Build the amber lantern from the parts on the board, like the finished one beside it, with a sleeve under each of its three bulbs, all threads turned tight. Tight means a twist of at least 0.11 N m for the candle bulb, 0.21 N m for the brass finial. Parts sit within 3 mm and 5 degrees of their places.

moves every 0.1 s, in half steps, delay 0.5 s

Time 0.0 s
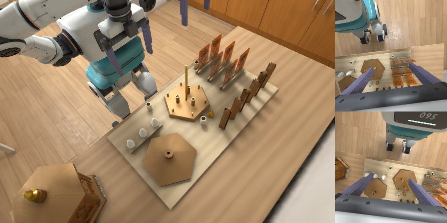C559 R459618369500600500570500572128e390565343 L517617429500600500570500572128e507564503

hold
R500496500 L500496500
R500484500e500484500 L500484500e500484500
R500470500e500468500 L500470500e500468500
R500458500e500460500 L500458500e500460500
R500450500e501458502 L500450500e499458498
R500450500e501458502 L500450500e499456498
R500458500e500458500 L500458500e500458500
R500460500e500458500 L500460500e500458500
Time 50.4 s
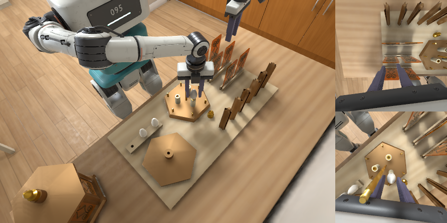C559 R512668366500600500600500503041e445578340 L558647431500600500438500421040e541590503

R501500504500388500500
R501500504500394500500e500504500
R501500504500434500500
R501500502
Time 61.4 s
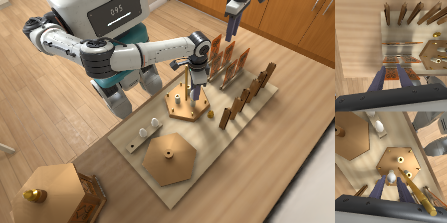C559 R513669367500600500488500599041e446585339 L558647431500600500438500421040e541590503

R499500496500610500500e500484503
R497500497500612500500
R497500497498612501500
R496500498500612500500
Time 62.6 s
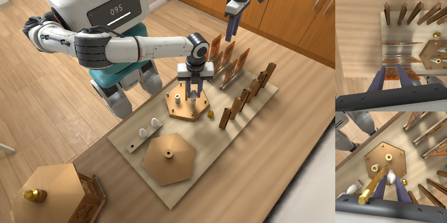C559 R512669366500600500600500492031e445578340 L558647431500600500438500421040e541590503

R500500500500498500500
R500500500500490500500
R500500500500476500500
R503500500500440500500
R506500500500404500500
R506500500500390500500
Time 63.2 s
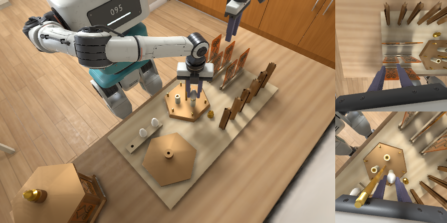C559 R512669366500600500599500487031e445577340 L558647431500600500438500421040e541590503

R503500503500388500500
R504500505500388500500
R504502505500388500500e505512503
R502500506500388500500
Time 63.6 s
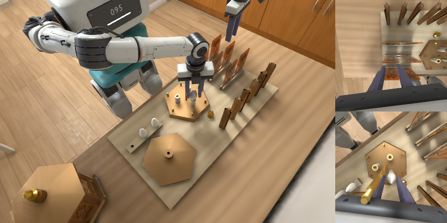C559 R512669366500600500599500512040e445579340 L558647431500600500438500421040e541590503

R500500506500396500500
R500500503500436500500
R500500500500478500500
hold
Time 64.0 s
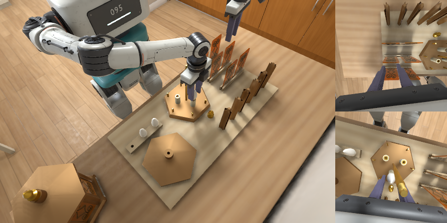C559 R513669367500600500557500582040e446583339 L558647431500600500438500421040e541590503

hold
R500500500500502500488
hold
R502500499499510498500
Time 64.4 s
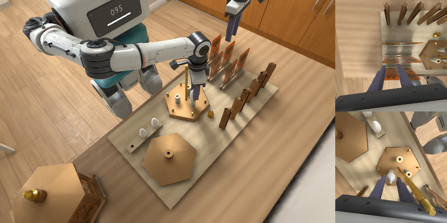C559 R513669368500600500490499599040e446585339 L558647431500600500438500421040e541590503

R500500497500524500500
R499500496500560500500
R499500496500596500500
R497500497500610500500e501482504
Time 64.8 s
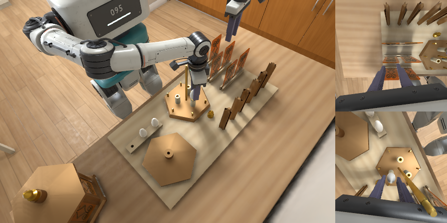C559 R513669368500600501489499599040e446585339 L558647431500600500438500421040e541590503

R497500497500612500496
R496500498500612500500
R496500498500612500500
R494500500501612502500
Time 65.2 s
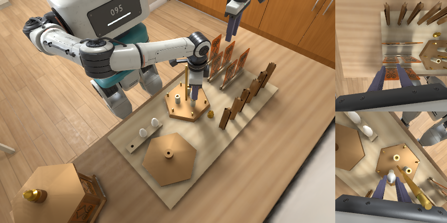C559 R513669367500600500523500597031e446584338 L558647431500600500438500421040e541590503

R494500500500604500500e501480507
R496500501500564500500
R498500501500522500500
hold
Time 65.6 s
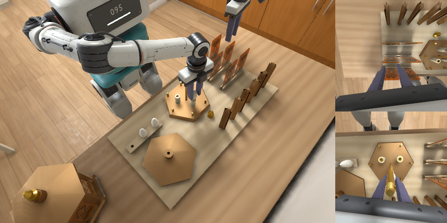C559 R513669366500600500589500546031e446581339 L558647431500600500438500421040e541590503

hold
R500500500500500500510
R500500500500498500500
R501500502500490500500
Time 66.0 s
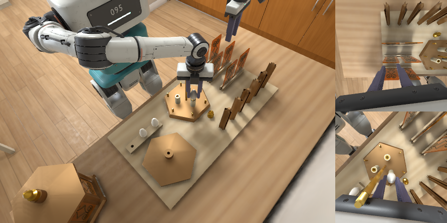C559 R512669366500600500599500488031e445578340 L558647431500600500438500421040e541590503

R501500502500474500500
R503500500500440500500
R504500499500406500500
R506500500500392500500
R504500502500388500500
R503500503500388500500e503510500
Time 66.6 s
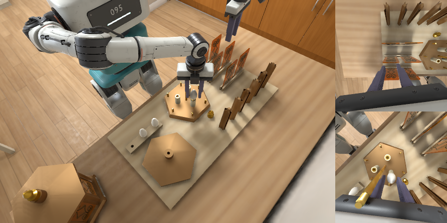C559 R512669366500600500600500493041e446578340 L558647431500600500438500421040e541590503

R503500503500388500500
R504500505500386500500
R501500504500396500500
R500500503500436500500
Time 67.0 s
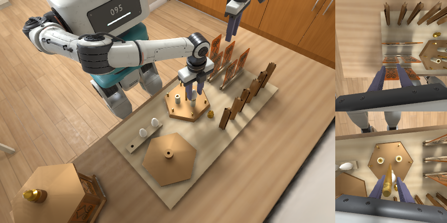C559 R513669366500600500580500560041e446581339 L558647431500600500438500421040e541590503

R498500501500478500500
R500500500
hold
R500500500500500500487
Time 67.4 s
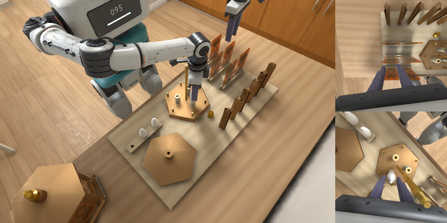C559 R513669367500600500507500600041e446584339 L558647431500600500438500421040e541590503

hold
R500500500500504500500
R500500500500512500500
R500500500500524500500
R500500497500558500500
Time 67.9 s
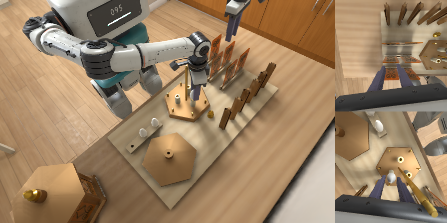C559 R513669368500600500488500599041e446585338 L558647431500600500438500421040e541590503

R499500496500594500496e500484503
R499500496500610500500
R497500497498612501500
R496500498500612500500
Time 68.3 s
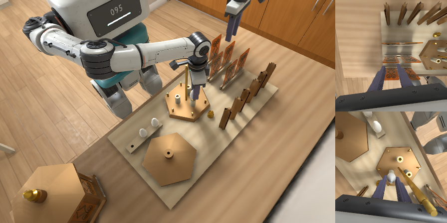C559 R513669367500600500495500600031e446585338 L558647431500600500438500421040e541590503

R496500498500612500500
R494500500498612501500e501482507
R494500500500604500500
R497500500500566500500
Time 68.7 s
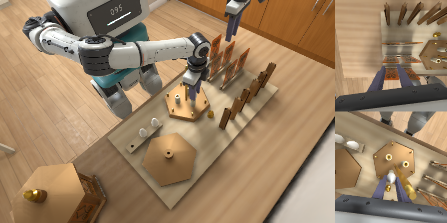C559 R513669367500600500561500579031e446583339 L558647431500600500438500421040e541590503

hold
hold
hold
R500500500500500500510
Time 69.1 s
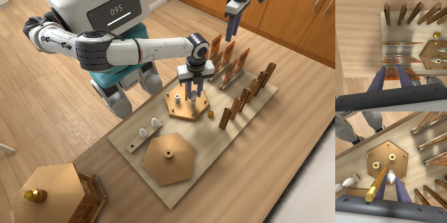C559 R512669366500600500600500506031e445579339 L558647431500600500438500421040e541590503

R500500500500498500500
R500500500500490500500
R500500500500476500500
R503500500500440500500
R504500502500404500500
R504500502500390500500e503510500
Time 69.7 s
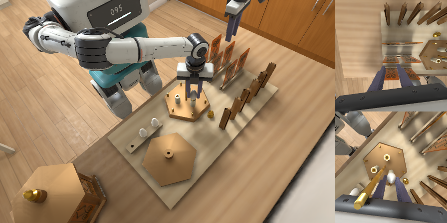C559 R512669366500600500599500487031e445578340 L558647431500600500438500421040e541590503

R504500502500388500500
R505500503500388500500
R504500505500388500500
R501500504500388500500
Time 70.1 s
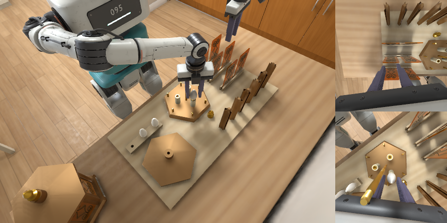C559 R512669366500600500599500512041e445580339 L558647431500600500438500421040e541590503

R501500504500396500500
R500500503500436500500
R500500500500478500500
hold
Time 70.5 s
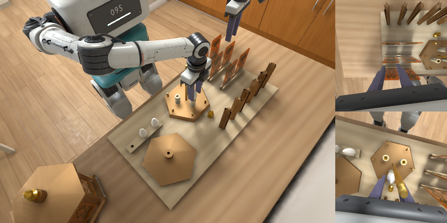C559 R513669367500600500557500582041e446583339 L558647431500600500438500421040e541590503

hold
R500502500500502500487
R500500500500504500500
R500500500500510500500
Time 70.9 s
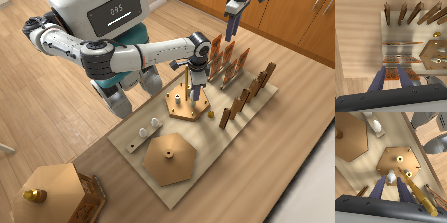C559 R513669368500600501490499599041e446586338 L558647431500600500438500421040e541590503

R500500500500524500500
R499500498498560501500e502488506
R499500496498594501500
R497500497500608500500
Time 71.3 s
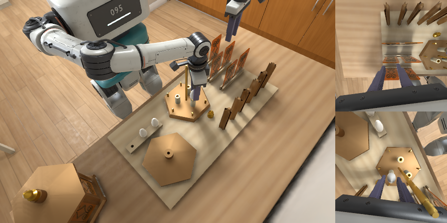C559 R513669367500600501489499599041e446586338 L558647431500600500438500421040e541590503

R497500497499612498496
R496500498498612501500
R496500498500612500500e500478506
R494500500500612500500
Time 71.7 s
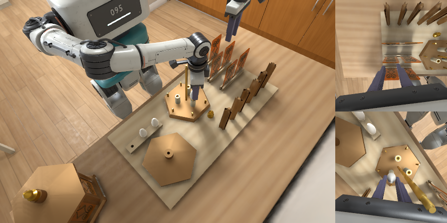C559 R513669367500600501513500599031e446585339 L558647431500600500438500421040e541590503

R494500500501606502500
R497500500501566502500
R498500501
hold
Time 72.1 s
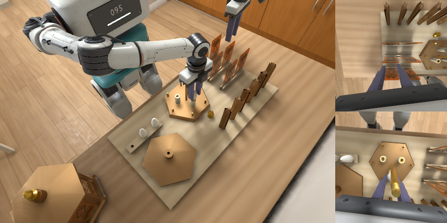C559 R513669366500600500583500556031e446582339 L558647431500600500438500421040e541590503

hold
R500500500500500500510
R500500500500498500509
R500500500500490500500
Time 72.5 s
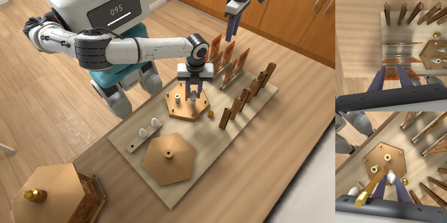C559 R512669366500600500599500488031e445578339 L558647431500600500438500421040e541590503

R501500502498476501500
R503500500498440501500
R506500500500406500500
R506500500500390500500
R504500502500388500500
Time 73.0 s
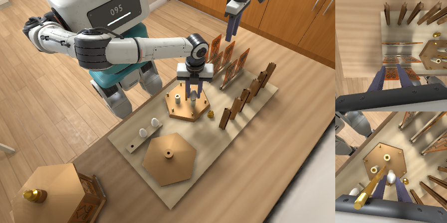C559 R512669366500600500599500489041e445578339 L558647431500600500438500421040e541590503

R503500503500388500500e502510499
R503500503500388500500
R502500506500388500500
R500502506500396500500
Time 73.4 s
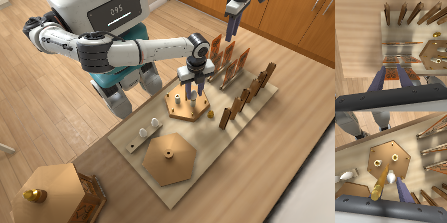C559 R513669366500600500591500541040e446581339 L558647431500600500438500421040e541590503

R500500503500436500500
R500500500500478500500
hold
hold
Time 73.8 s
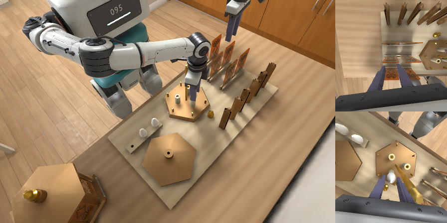C559 R513669367500600500528500596040e446584339 L558647431500600500438500421040e541590503

R500500500500500500488
R500500500500502500500
R500500500500510500500
R500500500500524500500
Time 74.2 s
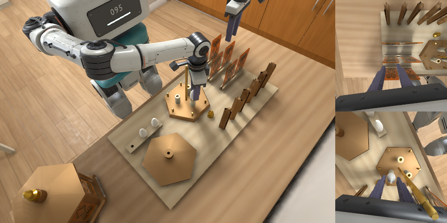C559 R513669368500600500488500599040e446586338 L558647431500600500438500421040e541590503

R500500497500560500500
R499500496500596500496e501484504
R499500496500610500500
R497500497498612501500
R496500498500612500500
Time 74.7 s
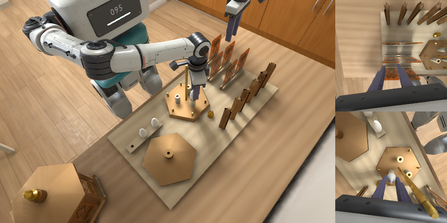C559 R513669367500600500494500600031e446586338 L558647431500600500438500421040e541590503

R496500498500612500500
R494500500501612502500e500480506
R494500500500604500500
R497500500500564500500
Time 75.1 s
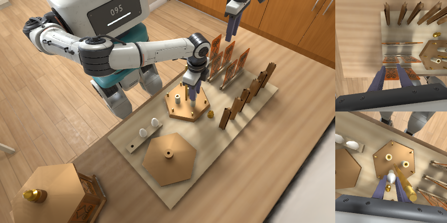C559 R513669367500600500561500579031e446583339 L558647431500600500438500421040e541590503

R498500501500522500500
hold
hold
R500500500500500500510
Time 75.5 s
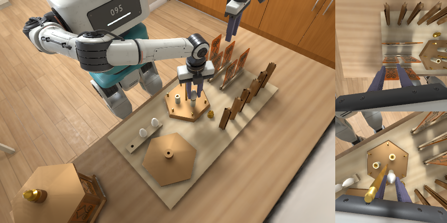C559 R512670366500600500600500506031e445580339 L558647431500600500438500421040e541590503

R500500500500498500500
R500500500500490500500
R500500500500474500500
R503500500500440500500
R506500500500406500500
R506500500500392500500
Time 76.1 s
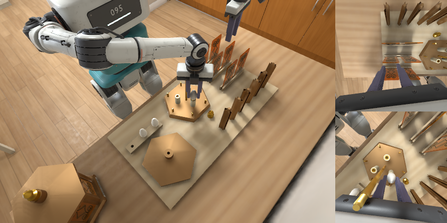C559 R512670366500600500599500487031e445578340 L558647431500600500438500421040e541590503

R504500502500388500500
R504500505500386500500
R503500503500388500500e505508503
R501500504500388500500
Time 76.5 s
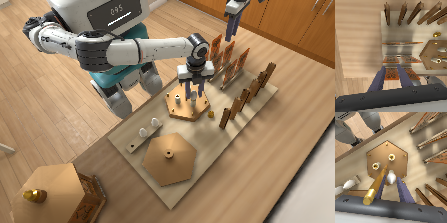C559 R512670366500600500598500521041e445580339 L558647431500600500438500421040e541590503

R501500504499396498500
R500502503500436500500
R500500500500478500500
hold
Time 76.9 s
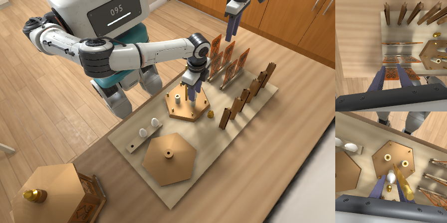C559 R513669367500600501547499588041e446584338 L558647431500600500438500421040e541590503

R500500500
R500500500500500500487
hold
R500500500500504500500
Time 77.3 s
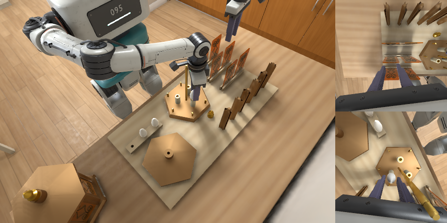C559 R513670368500600501489499599041e446585338 L558647431500600500438500421040e541590503

R500500500500512500500
R500500500500524500500
R500500497500558500500
R499500496500594500500
R499500496500610500496
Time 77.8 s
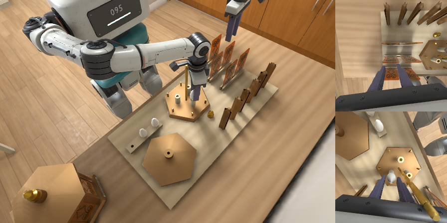C559 R513670368500600500488500599041e446585338 L558647431500600500438500421040e541590503

R497500497500612500500e501482504
R496500498500612500500
R496500498500612500500
R494500500501612502500
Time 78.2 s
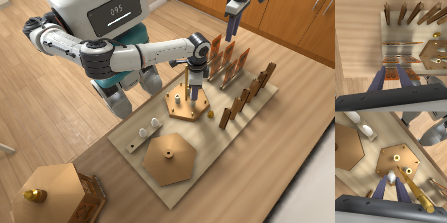C559 R513670367500600500522500598031e446585338 L558647431500600500438500421040e541590503

R494500500501606502500e501482507
R496500501500566500500
hold
hold
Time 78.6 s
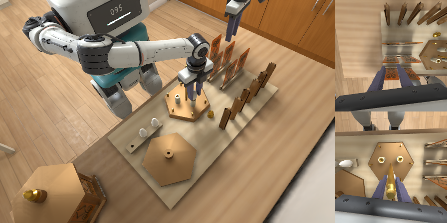C559 R513670366500600500588500547031e446582339 L558647431500600500438500421040e541590503

hold
R500500500501500502510
R500500500501498502500
R500500500500490500500
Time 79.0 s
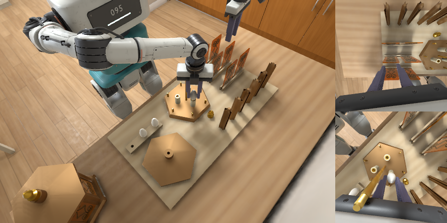C559 R512670366500600500599500487031e445578340 L558647431500600500438500421040e541590503

R500500500500476500500
R503500500498446501500
R504500499500418500500
R504500502500406500500
R504500502500404500500
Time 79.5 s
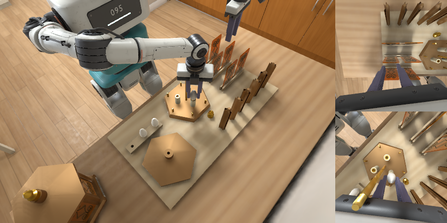C559 R512670366500600500599500488031e445579340 L558647431500600500438500421040e541590503

R504500505500404500500
R503500503500404500500
R503500503500404500500e500506500
R501502502500410500500
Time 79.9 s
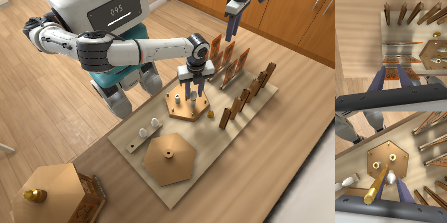C559 R512670366500600500596500527041e446581339 L558647431500600500438500421040e541590503

R501500502500444500500
hold
hold
hold
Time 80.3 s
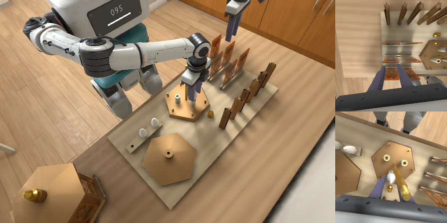C559 R513670367500600500553500585041e446584338 L558647431500600500438500421040e541590503

R500500500500500500487
R500500500500502500500
R500500500500510500500
R500500500500524500500
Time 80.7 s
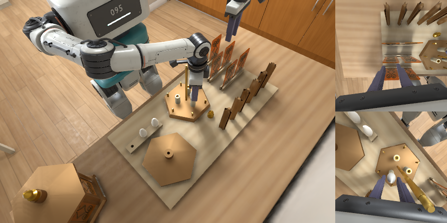C559 R513670367500600500512500599041e446585339 L558647431500600500438500421040e541590503

R499500498500554500500
R497500497500582500500
R497500497500594500500
R497500497500596500496e501482504
R496500498500596500500
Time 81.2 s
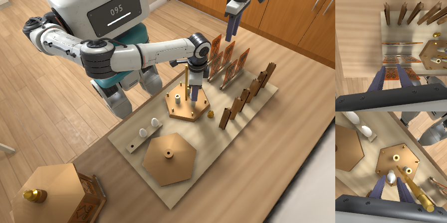C559 R513670367500600500516500599032e446585339 L558647431500600500438500421040e541590503

R496500498498596501500
R494500500500596500500
R496500501500590500500
R497500500498558501500
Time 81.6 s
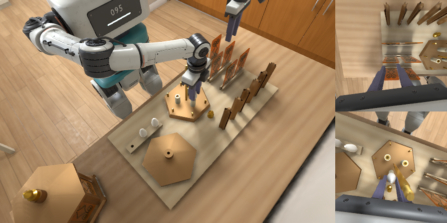C559 R513670367500600500565500576031e446584338 L558647431500600500438500421040e541590503

R499500496498524501500
hold
hold
R499500498500502500510
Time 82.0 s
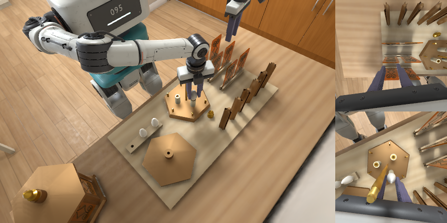C559 R512670366500600500599500513031e445580339 L558647431500600500438500421040e541590503

R499500498500500500509
hold
hold
hold
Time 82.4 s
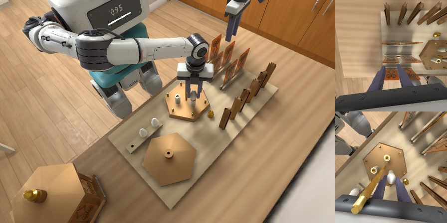C559 R512670366500600500599500488031e446579340 L558647431500600500438500421040e541590503

hold
hold
hold
R503500500500462500500
R504500499500424500500
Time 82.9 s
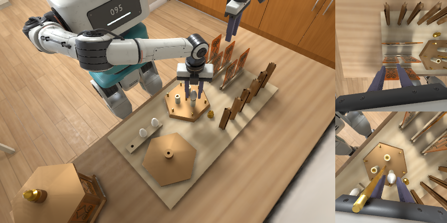C559 R512670366500600500599500488040e445579339 L558647431500600500438500421040e541590503

R504500499500410500500
R504500502500416500500e500506500
R503500503500448500500
R501500502500482500500
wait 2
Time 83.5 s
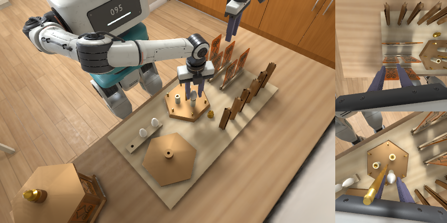C559 R512670366500600500597500525040e446581339 L558647431500600500438500421040e541590503

R500500500500500500488
hold
hold
hold
